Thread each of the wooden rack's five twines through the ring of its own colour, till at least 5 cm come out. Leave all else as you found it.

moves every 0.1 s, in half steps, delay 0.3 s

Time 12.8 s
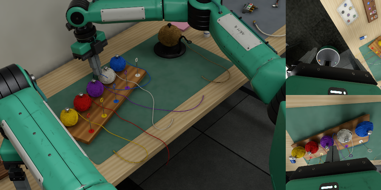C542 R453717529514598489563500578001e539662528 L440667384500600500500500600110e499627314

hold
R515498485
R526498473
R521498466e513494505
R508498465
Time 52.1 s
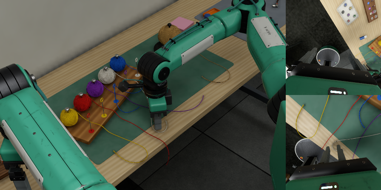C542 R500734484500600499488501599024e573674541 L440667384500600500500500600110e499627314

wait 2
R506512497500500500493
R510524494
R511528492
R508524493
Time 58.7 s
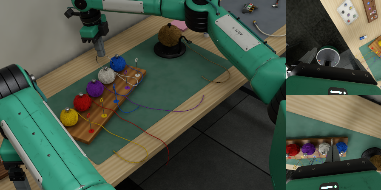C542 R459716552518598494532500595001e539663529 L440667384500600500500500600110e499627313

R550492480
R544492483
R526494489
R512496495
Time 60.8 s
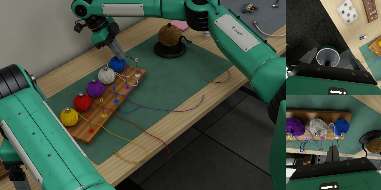C542 R473715546546588487526501597001e537662528 L440667384500600500500500600110e499627313

R502496496
hold
R498498499499500493500e467488477
R493498501495500484500e430472448
R491494500497500485500e433474447
hold
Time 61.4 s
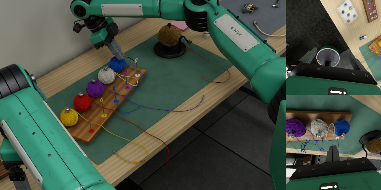C542 R472715546547587487526501597001e535661526 L440667384500600500500500600110e499627313

R503494499
hold
hold
R502498496
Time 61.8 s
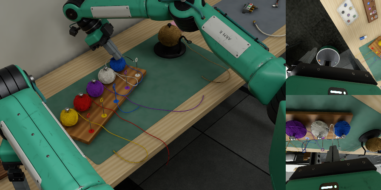C542 R470714546554583485526500597001e527657520 L439667384501600500500500600110e499627313

hold
R504498497
hold
hold
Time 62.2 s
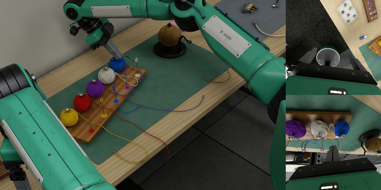C542 R470714547554583485526500597001e527657520 L440667384500600500500500600110e499627313

hold
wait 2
R501496503500480500500
R499496506500464500500e489506494
R500496509500472500500
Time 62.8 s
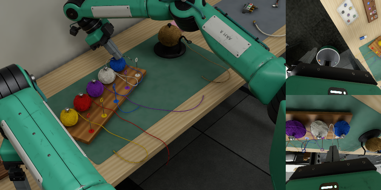C542 R470714547554583485526500597001e527657520 L440667384500600500500500600110e499627313

R505496512500488500500
R507496508
hold
hold
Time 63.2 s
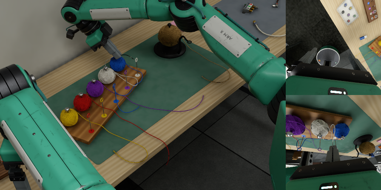C542 R470714548556583495509500600001e527657520 L440667384500600500500500600110e499627313

hold
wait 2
R505496498
R507496499
hold
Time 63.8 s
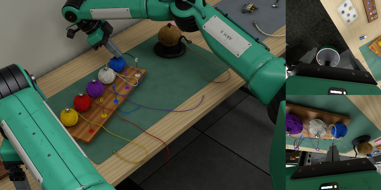C542 R470714550556583495508500600001e527657520 L440667384500600500500500600110e499627313

hold
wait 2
R505498496
R507498492
R509500491
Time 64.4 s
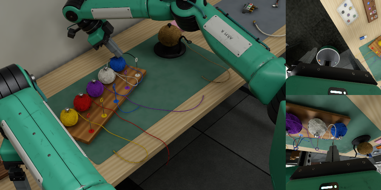C542 R471714550556583495508500600001e528657521 L440667384500600500500500600110e499627313

R511502492e508510507
R514506496499502502500e509518512
R516512500501506503500
R519514503502518505500
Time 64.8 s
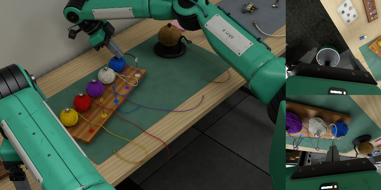C542 R472715549556583495508500600001e530657522 L440667384500600500500500600110e499627313

R522512505503532511500
R526510503504536518500
R527506501507534524500
R528502499510534531500
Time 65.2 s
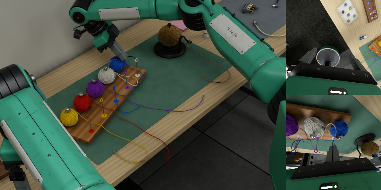C542 R475718549553585491517500599001e534659525 L440667384500600500500500600110e499627313

R523500495512530532500e590526540
R515500494507518520500e554524523
Re511512506
hold
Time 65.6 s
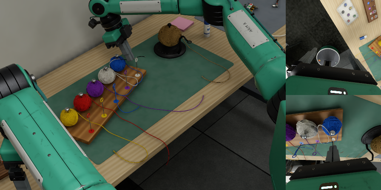C542 R480719550532594485542500591001e550662534 L440667384500600500500500600110e499627313

hold
hold
hold
R504496500
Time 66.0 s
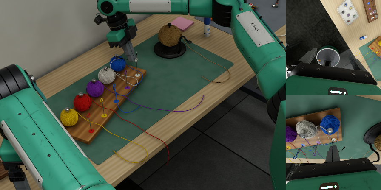C542 R481720549526595486546501589001e558665537 L440667384501600500500500600110e499627313

hold
R503496499
hold
hold
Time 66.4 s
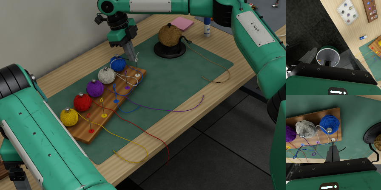C542 R481720550526595486546501589001e558665537 L440667384500600500500500600110e499627313

R501496498
R488492500498490492500
R476488503494480485500
R468484501492476482500
R470484500493476480500
R471482498494476481500
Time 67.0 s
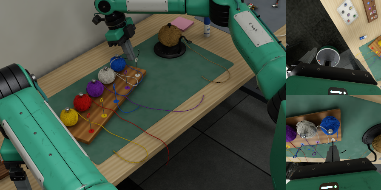C542 R480719550530594486542500591001e555664536 L440667384500600500500500600110e499627313

R472482496496478482500
R476486489496492482500e414488441
R485488482497504485500e423476442
R497488480500506491500e464480466
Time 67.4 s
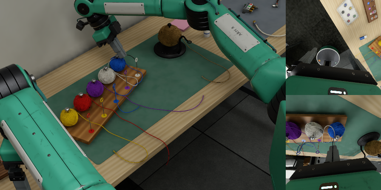C542 R472715551547587488523501597001e534661526 L440667384500600500500500600110e499627313

R513492480
R517496489500502500500
R509496496
hold
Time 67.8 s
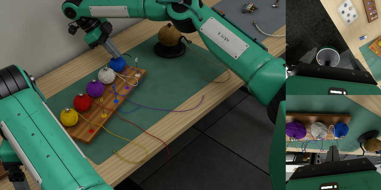C542 R470714547554583486526500597001e525657519 L440667384501600500500500600110e499627313

hold
hold
hold
hold
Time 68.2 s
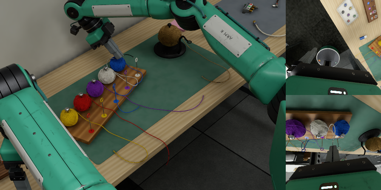C542 R471714547554583485526500597001e528656520 L440667384500600500500500600110e499627313

hold
R512498486
R520498477e523502517
R517498482e516508513
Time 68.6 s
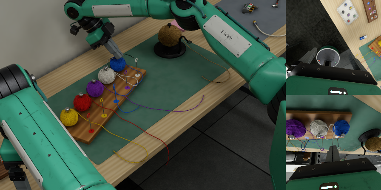C542 R471714547553583485526500596001e528656520 L440667384500600500500500600110e499627313

R508496490
hold
hold
hold
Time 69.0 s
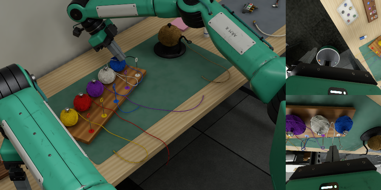C542 R473714544553583485526500596001e532656523 L440667384500600500500500600110e499627313

hold
R501498498
hold
hold
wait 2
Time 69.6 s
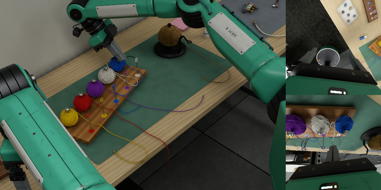C542 R473714544554583485526500596001e532656523 L440667384500600500500500600110e499627313

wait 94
R517496489502502505500
R534496480504506514500e566506541
R546494478506508519500e586514552
R546494478506506519500
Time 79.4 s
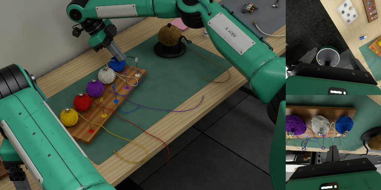C542 R474714543552584485527500596001e534656525 L440667384501600500500500600110e499627313

R539494474505506516500
R530496478504506514500
R518496487502504508500
hold
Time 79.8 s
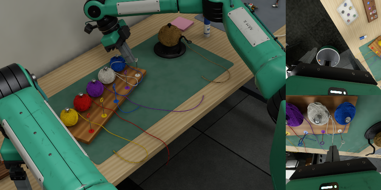C542 R482714539541590487531500595001e550658533 L440667384500600500500500600110e499627313

hold
R502498496498500499500
hold
hold
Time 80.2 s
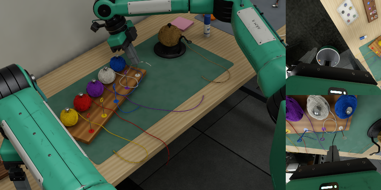C542 R485713537536592487533500594001e558661536 L440667384500600500500500600110e499627313

R503496499
hold
hold
hold
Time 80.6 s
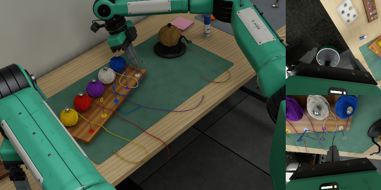C542 R485713537537592486533501594001e558661536 L440667384500600500500500600110e499627314

hold
hold
hold
hold
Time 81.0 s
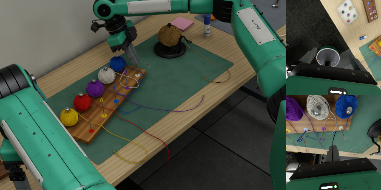C542 R485713537537592486533501594001e558661536 L440667384500600500500500600110e499627313

hold
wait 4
R515476497504500509500
R528452495507500520500
R535436494508500527500
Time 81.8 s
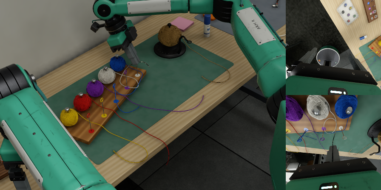C542 R485713537537592486533501594001e558661536 L440667384500600500500500600110e499627313

R536436492509500525500
R534452489507500520500
R532472483505500516500
R536502472505502512500
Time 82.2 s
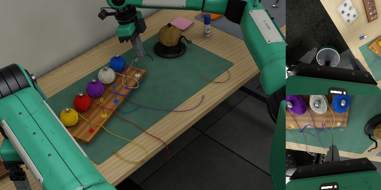C542 R491702536520598492533501594001e571667540 L440667384500600500500500600110e499627313

R543528460504504509500
R548540451502504508500
R549542447501504507500
R546544445502504508500
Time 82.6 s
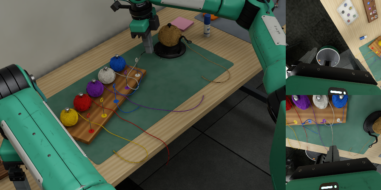C542 R497701532511599496534500594001e578673541 L440667384501600500500500600110e499627314

R537542445502502508500
R518542439500496504500
R499544431501490503500
R488546427501488503500e484468505
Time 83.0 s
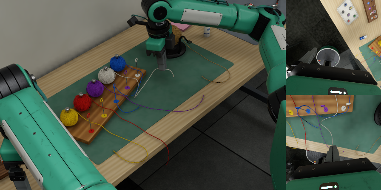C542 R507711521505600498536500593001e588686542 L440667384500600500500500600110e499627314

R486544426500488504500
R488544427498488504500
R488544430500490504500
R489554437501492503500
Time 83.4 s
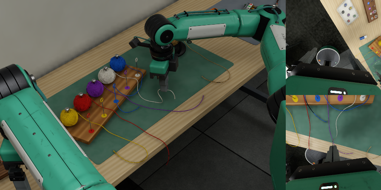C542 R506721506502600499530500595001e589685542 L440667384500600500500500600110e499627314

R490558447
R493554459499498502500
R495542472
R497522485
